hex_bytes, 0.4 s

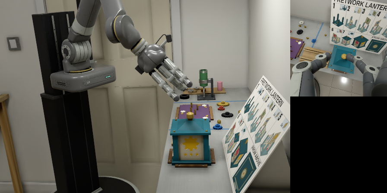R 98 297 1129, 68 74 3, 5 -1 -100, 42, tips 0 -34 175, 30 124 157, 0 32 178, -30 121 161. Base. Camera 568, -2 28 96, 100 7 0

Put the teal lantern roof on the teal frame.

8017E97D68087F6804B988008008008008008008008008008007F380B800800800
